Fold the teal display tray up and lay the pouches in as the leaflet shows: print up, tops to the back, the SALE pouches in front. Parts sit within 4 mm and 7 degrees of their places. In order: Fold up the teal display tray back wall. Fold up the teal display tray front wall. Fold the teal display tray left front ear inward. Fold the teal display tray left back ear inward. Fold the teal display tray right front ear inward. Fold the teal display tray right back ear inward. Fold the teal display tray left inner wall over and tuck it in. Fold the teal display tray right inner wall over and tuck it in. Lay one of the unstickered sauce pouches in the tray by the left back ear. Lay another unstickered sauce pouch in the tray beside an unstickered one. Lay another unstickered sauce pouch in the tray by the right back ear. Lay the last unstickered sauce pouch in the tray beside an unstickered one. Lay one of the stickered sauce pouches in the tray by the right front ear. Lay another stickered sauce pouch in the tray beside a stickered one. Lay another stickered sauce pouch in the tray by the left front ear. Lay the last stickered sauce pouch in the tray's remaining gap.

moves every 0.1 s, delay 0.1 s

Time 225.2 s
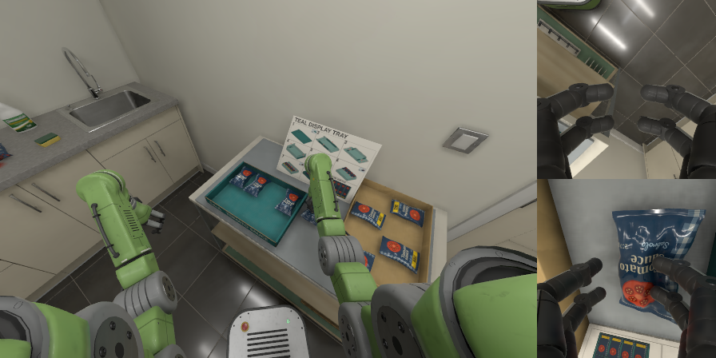C550 R557676355523596483424529558052t519468646i518535647m482535647r482468647e545623289 L390656323500600500400500491024t519520631i518480631m482480631r482519630e431621264

R502489498m500496500
R500489499
R499492499i500499500
Ri500501500m500500499
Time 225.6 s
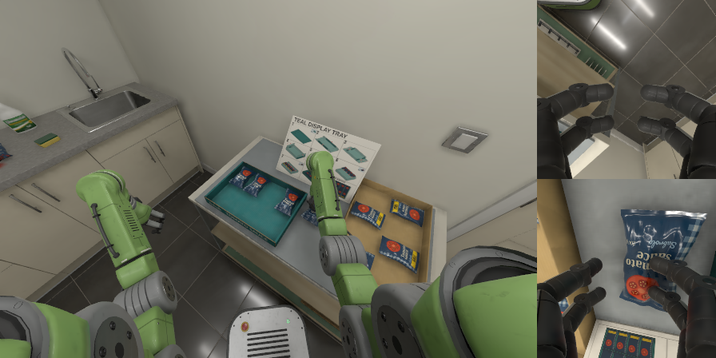C549 R558672354524596482424529558048t519468646i518532647m482532647r482468647e544621289 L390655323500600500400500491024t519520631i518480631m482480631r482519630e430621264

Rm500501500
hold
R501499499t500498500i500502500m500503500r500498500
R500497499502500503500t500492500i500508500m500508500r500492500
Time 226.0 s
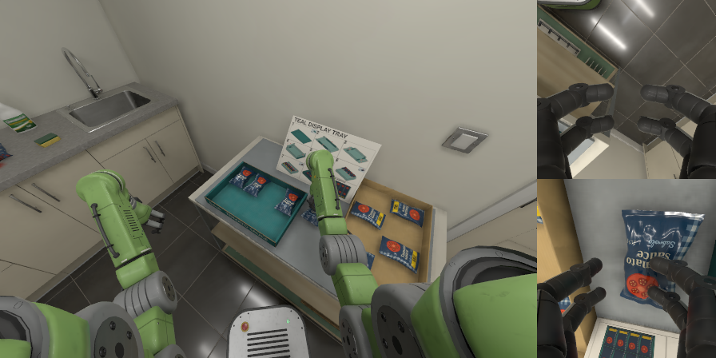C549 R558671354524595482424530557049t519468646i518532647m482532647r482468647e544621289 L390655323500600500400500491024t519520631i518480631m482480631r482519630e430621264

R498495499505500507500t500487500i500513500m500513500r500487500
R496491498508500511500t500483500i500517500m500517500r500483500
R494489497511500515500
R495490498510500514500
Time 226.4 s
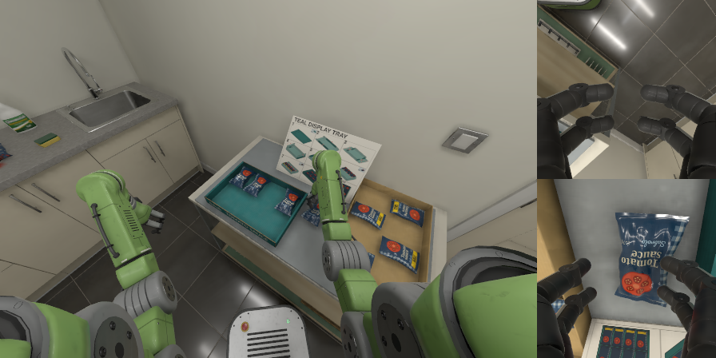C550 R556669354512599491421515559078t519453647i518546647m482546647r482454647e546622285 L390655323500600500400500491024t519520631i518480631m482480631r482519630e430621264

R497493498507500510500
R498497499504500506500
R499499500
hold
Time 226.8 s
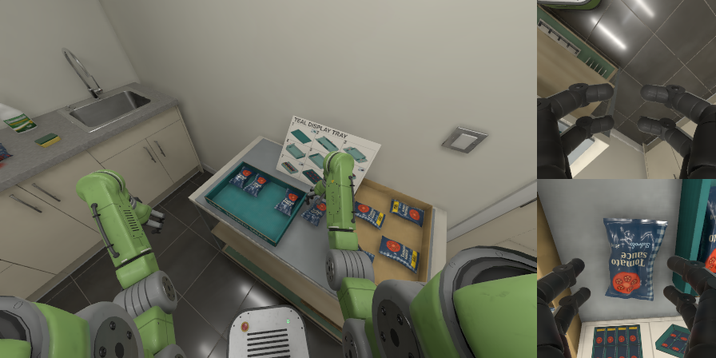C549 R554667355499600501420499560086t519448646i518551647m482551647r482449647e548626281 L390655323500600500400500491024t519520631i518480631m482480631r482519630e430621264

hold
hold
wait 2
R501500498
hold
